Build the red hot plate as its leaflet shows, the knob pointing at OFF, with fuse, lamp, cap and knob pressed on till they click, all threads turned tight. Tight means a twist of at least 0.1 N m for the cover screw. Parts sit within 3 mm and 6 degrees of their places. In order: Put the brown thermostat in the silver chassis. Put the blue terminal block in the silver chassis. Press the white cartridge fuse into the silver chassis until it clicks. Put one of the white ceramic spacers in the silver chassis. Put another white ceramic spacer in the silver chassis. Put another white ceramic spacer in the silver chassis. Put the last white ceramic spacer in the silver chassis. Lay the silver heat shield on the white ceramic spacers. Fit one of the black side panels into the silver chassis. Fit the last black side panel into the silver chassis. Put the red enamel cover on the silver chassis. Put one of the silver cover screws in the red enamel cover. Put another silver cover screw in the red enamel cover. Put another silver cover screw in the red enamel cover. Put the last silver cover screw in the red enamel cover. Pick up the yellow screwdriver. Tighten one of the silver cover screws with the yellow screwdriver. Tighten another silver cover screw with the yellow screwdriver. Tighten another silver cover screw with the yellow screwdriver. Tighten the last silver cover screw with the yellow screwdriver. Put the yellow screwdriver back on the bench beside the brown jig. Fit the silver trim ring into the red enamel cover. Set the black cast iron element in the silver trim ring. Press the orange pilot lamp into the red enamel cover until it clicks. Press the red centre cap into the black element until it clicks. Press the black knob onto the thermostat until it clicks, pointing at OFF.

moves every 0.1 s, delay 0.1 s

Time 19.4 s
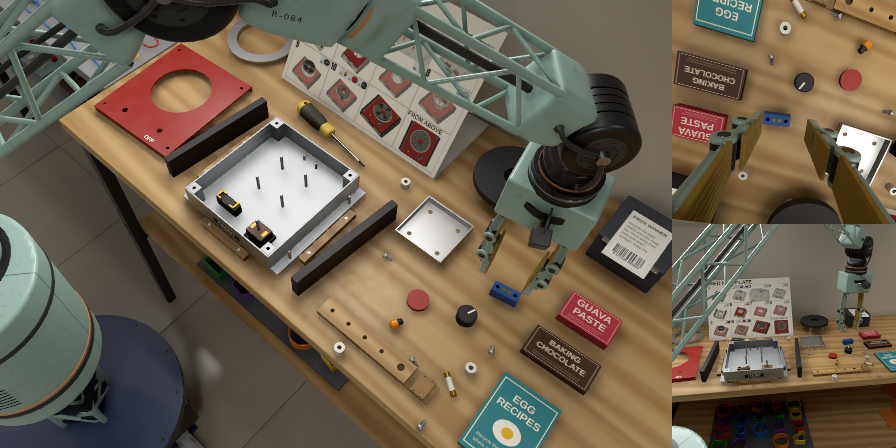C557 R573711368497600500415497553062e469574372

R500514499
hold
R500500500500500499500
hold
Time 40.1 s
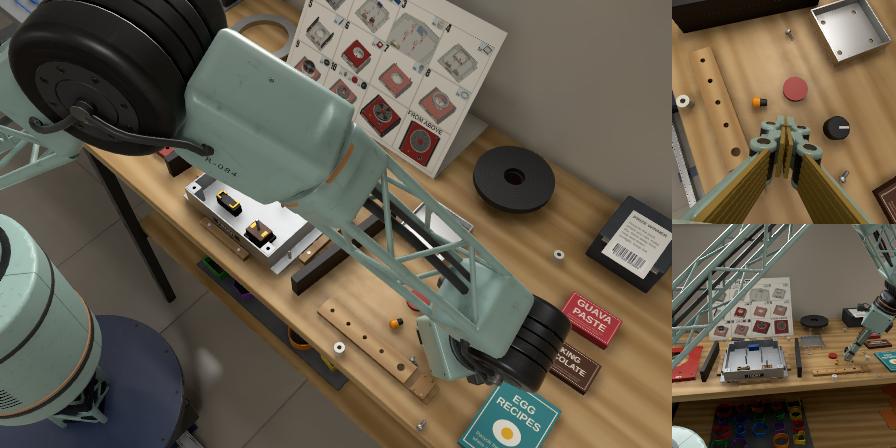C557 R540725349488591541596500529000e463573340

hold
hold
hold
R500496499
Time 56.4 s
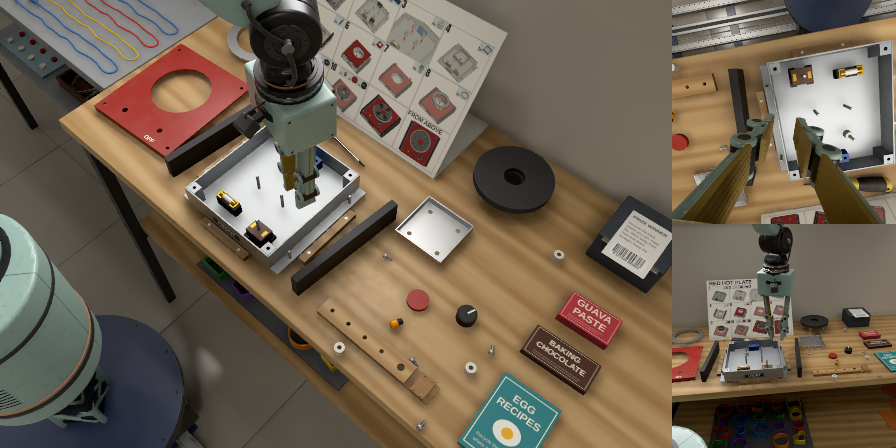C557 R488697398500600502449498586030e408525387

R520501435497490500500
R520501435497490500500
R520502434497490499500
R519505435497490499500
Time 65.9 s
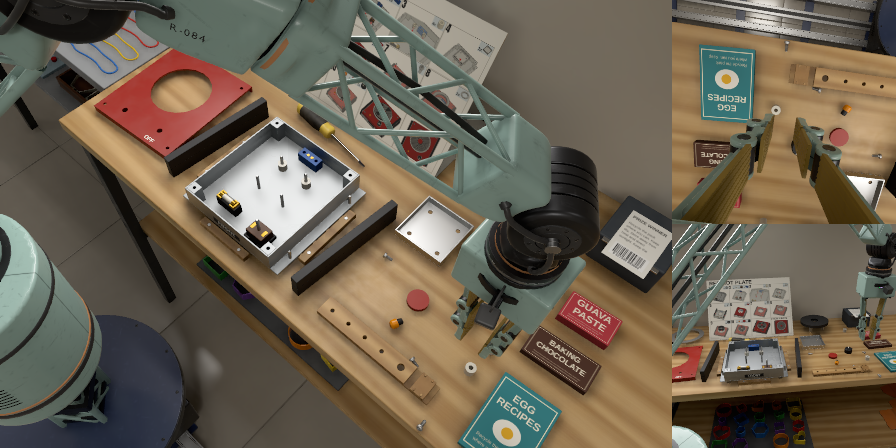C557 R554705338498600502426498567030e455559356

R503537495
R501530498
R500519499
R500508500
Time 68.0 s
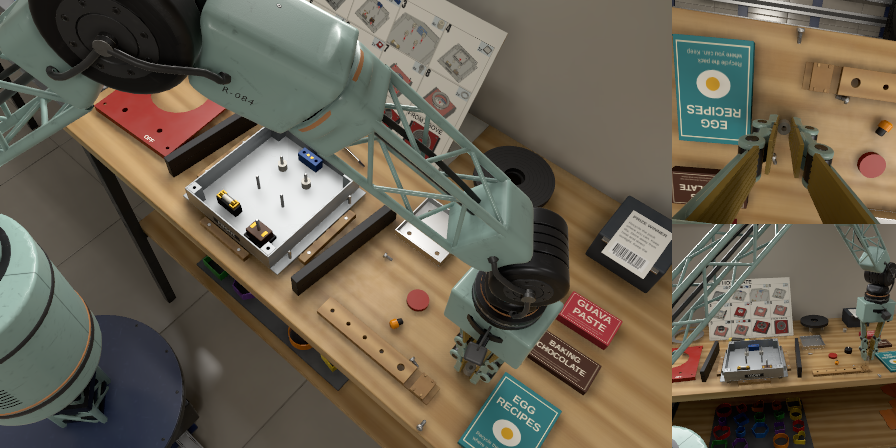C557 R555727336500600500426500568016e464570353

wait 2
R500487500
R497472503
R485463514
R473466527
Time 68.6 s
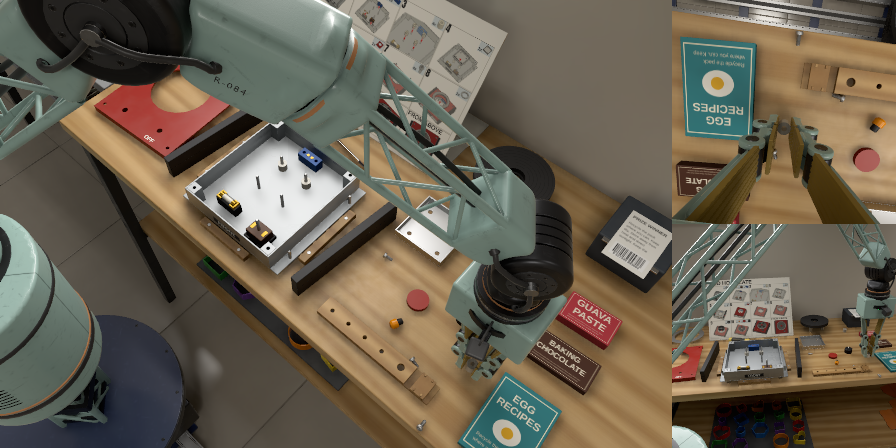C557 R555723336501600500426500568016e461566354

R461477538
R454490544
R452498547
R451498547
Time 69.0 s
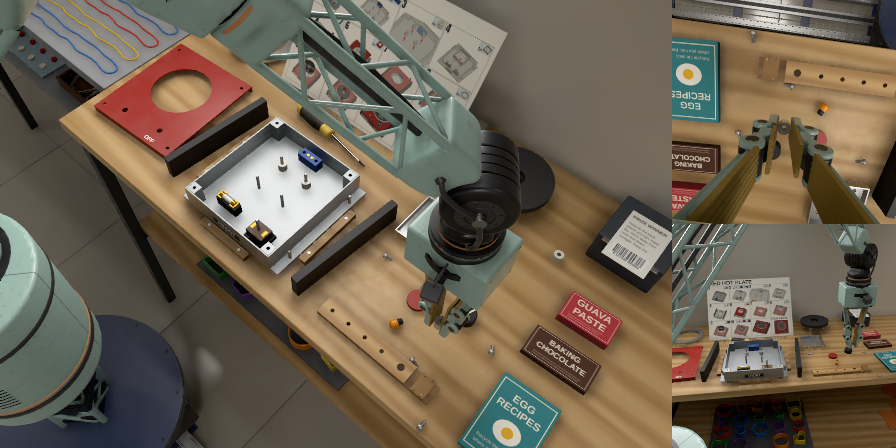C557 R540711352503600499426503568016e447551363

R452497547
R452498547
R451497547
R452497547
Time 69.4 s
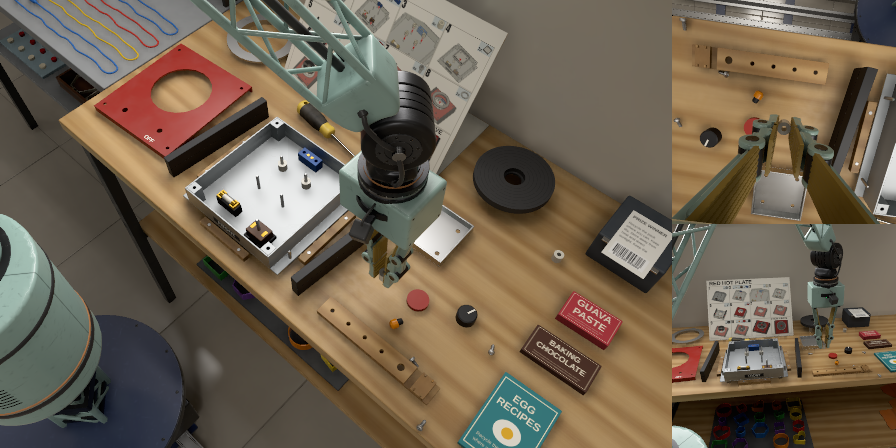C557 R519710372503600499426503568016e435541375

R452497547
R452498547
R451498547
R451498548
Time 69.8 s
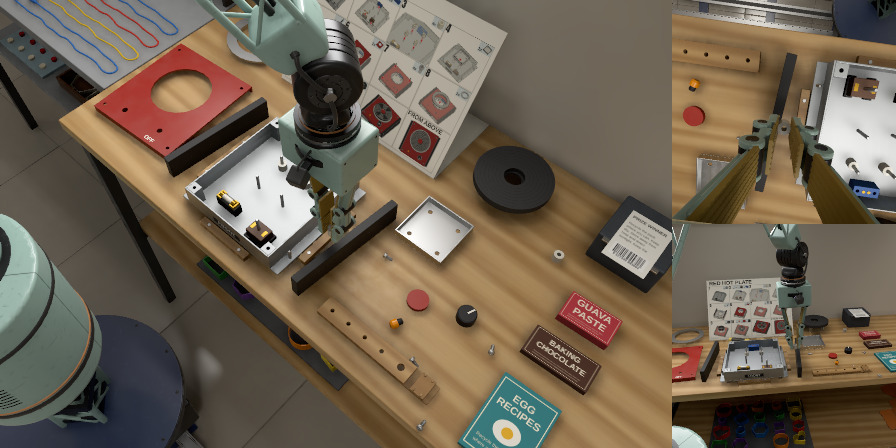C557 R501709391502600498426503568016e422533386

R452498548
R452498546
R454499544
R459503540
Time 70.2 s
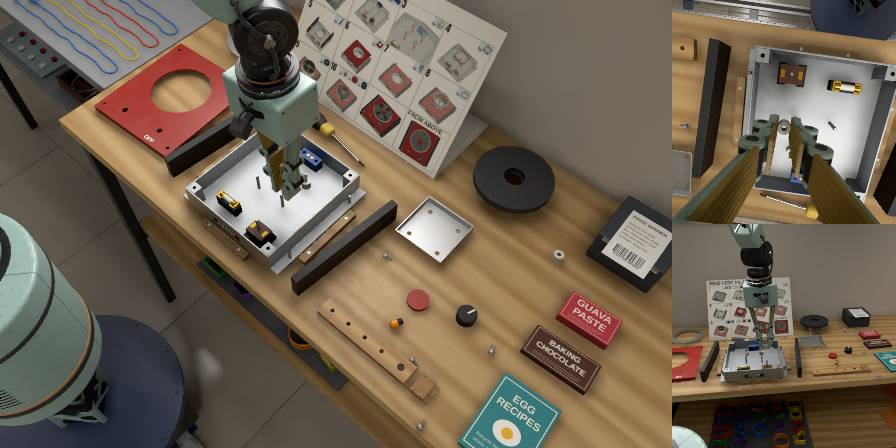C557 R480708411503600498426503568016e409527396

R474511526
R489518512
R497514503
hold
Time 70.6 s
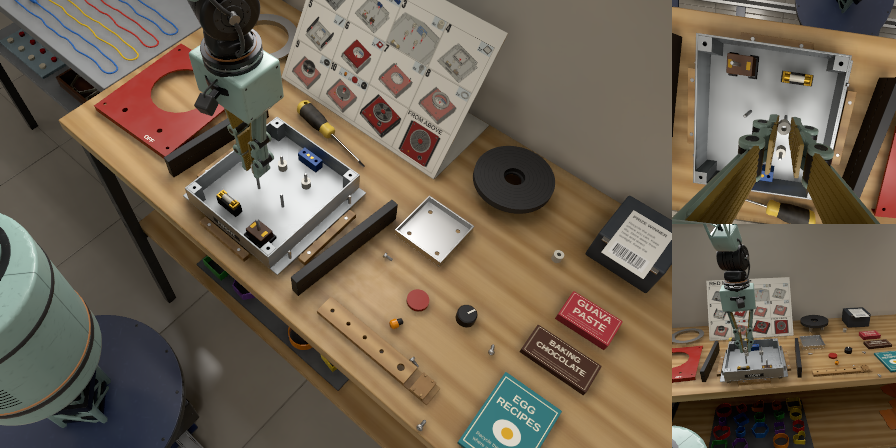C557 R465712426502600499426502567016e406527403

R500500499
hold
hold
hold
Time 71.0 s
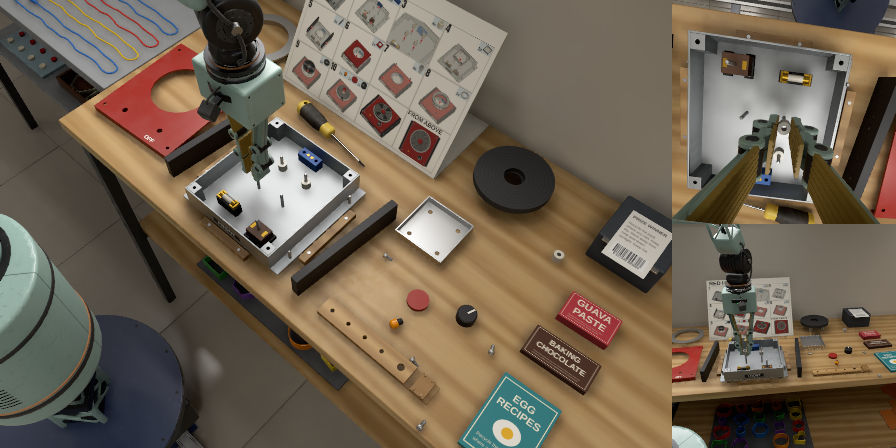C557 R465713426500600500426500568016e408527403

R500504501
R500508501
R500511500
R500513499
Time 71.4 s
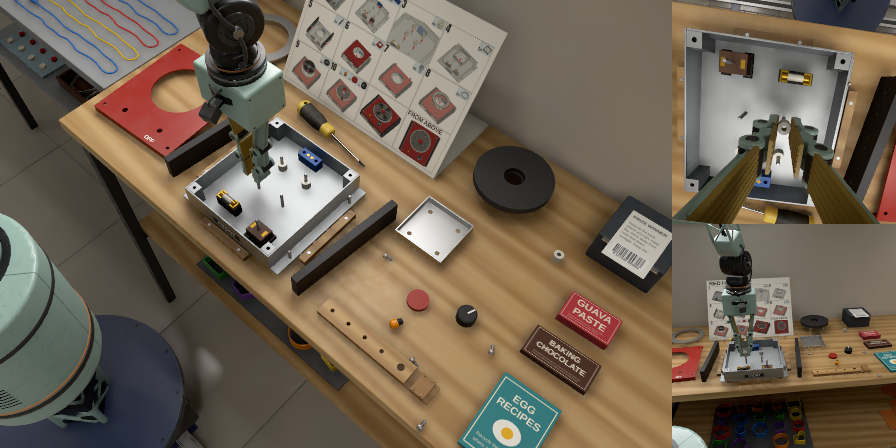C557 R465715426500600500426500568016e409528404

R500516500
R501519500
R500516500
R500510500
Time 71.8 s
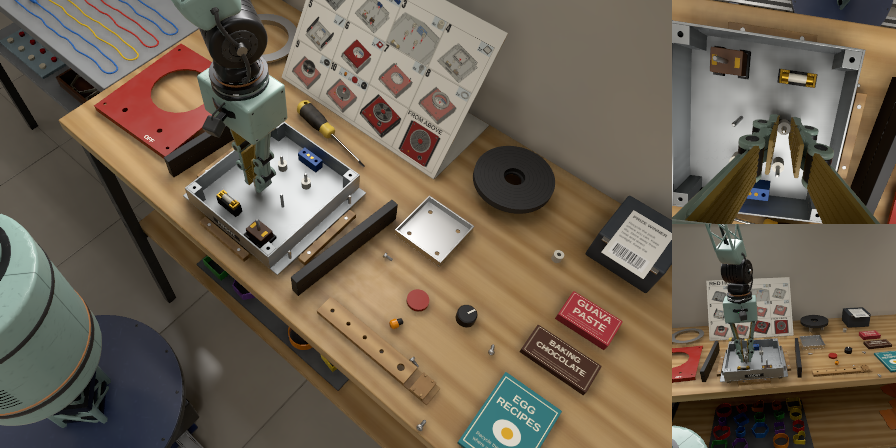C557 R465723426500600500426500568016e416532406

R500505500
hold
R500501500
hold
R500501500500500500514
hold
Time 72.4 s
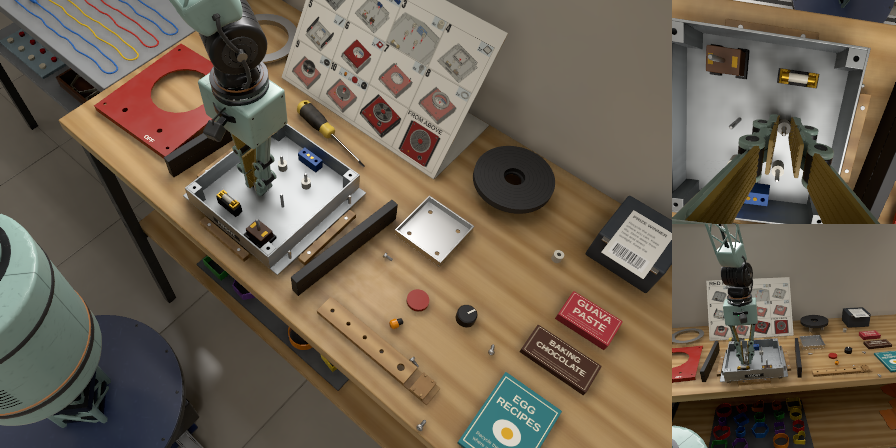C557 R465724426500600500426500568016e418533407

hold
hold
hold
hold
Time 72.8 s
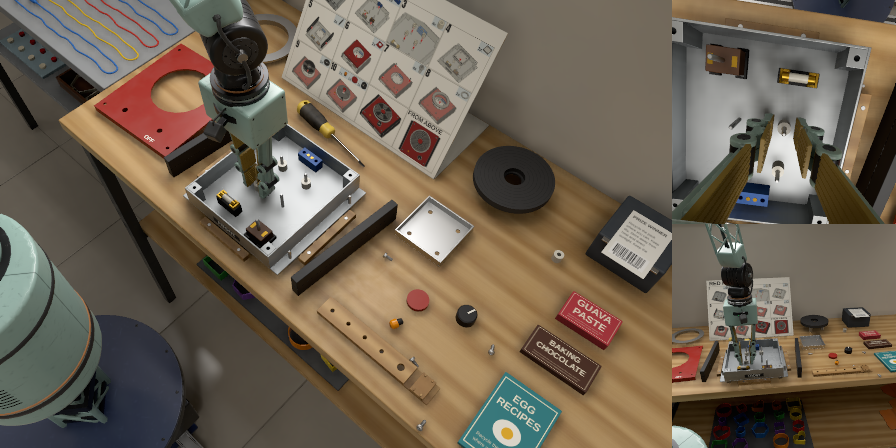C557 R465725426500600500426500568030e418533407

R500498500
R500486500
R501471500
R505455499
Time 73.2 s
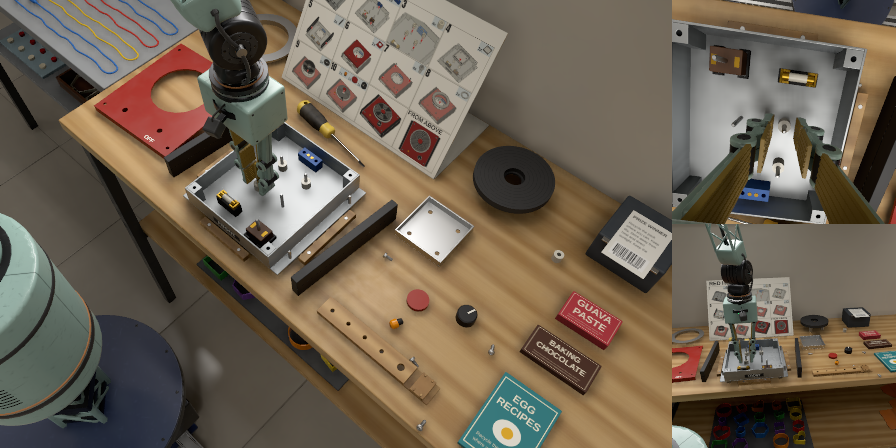C557 R465720426500600500426500568030e416532406

R513447497
R530453492
R548467487
R561485485
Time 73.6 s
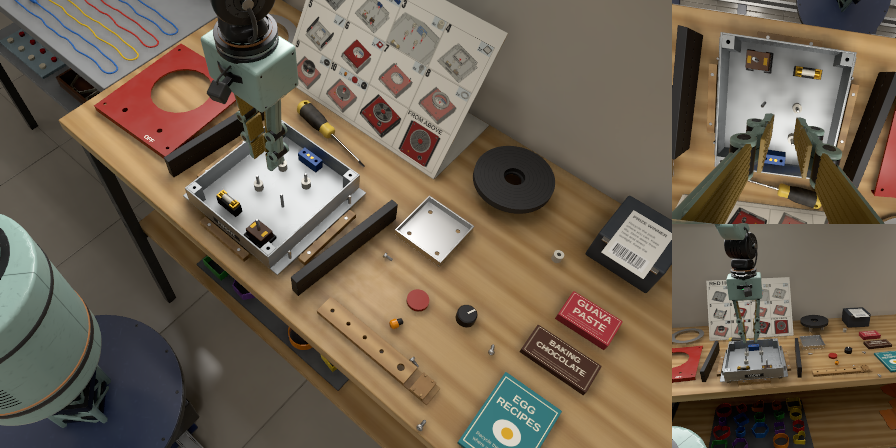C557 R475700424501600501426500567030e402524399

R564495483
R567501483
R566502482
R566502482
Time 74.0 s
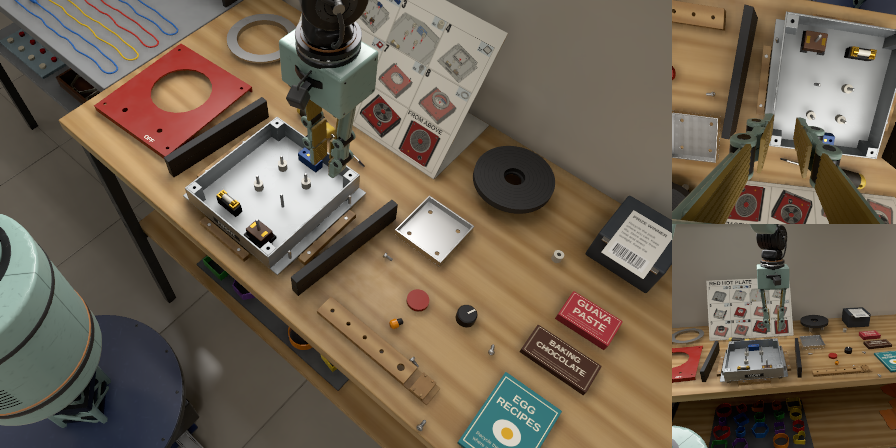C557 R502697416498600501426498567030e417531396

R566502482
R566501482
R566501482
R566501482
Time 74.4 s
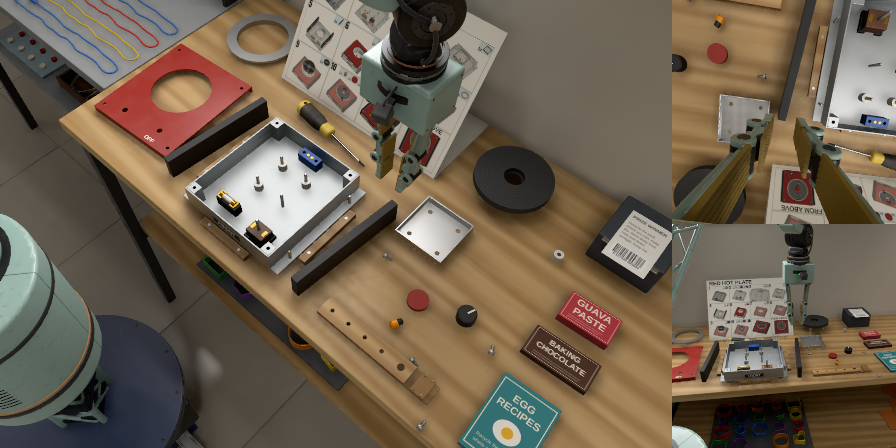C557 R530697408498600501426498568030e435542392

R566502482
R567502483
R567502482
R566502482
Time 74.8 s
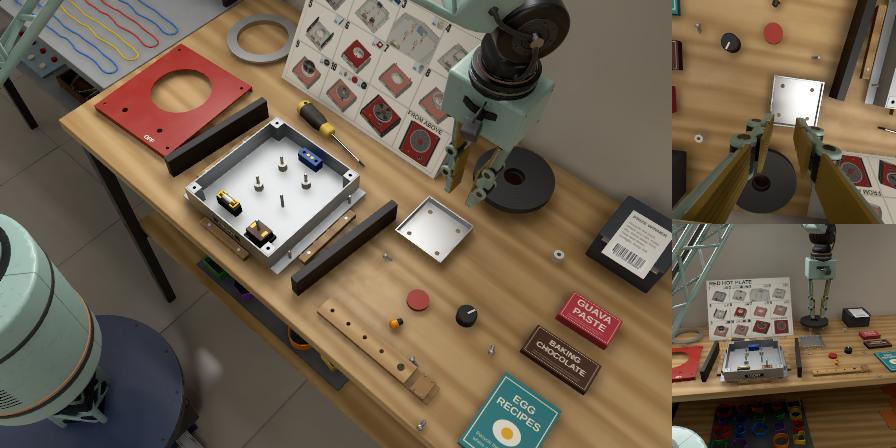C557 R559696400497600500426498567030e453557389

R566503483
R563506484
R559508484
R551517487
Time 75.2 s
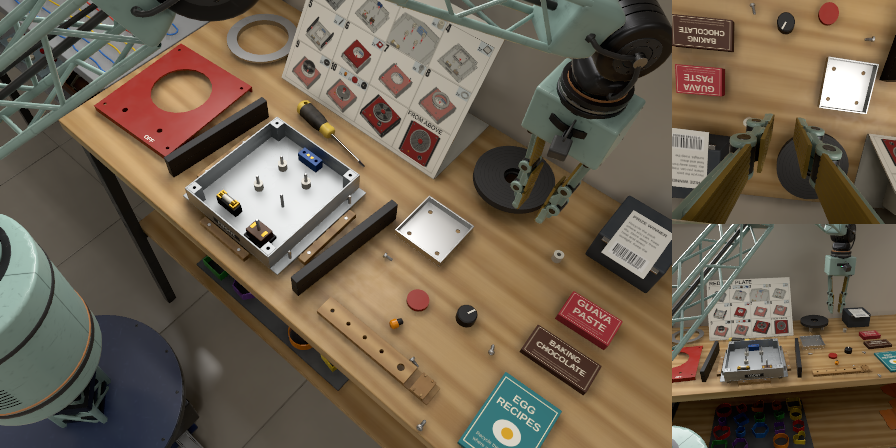C557 R586697392497600500426498567030e472577385

R540530489
R527539493
R515543496
R506540499
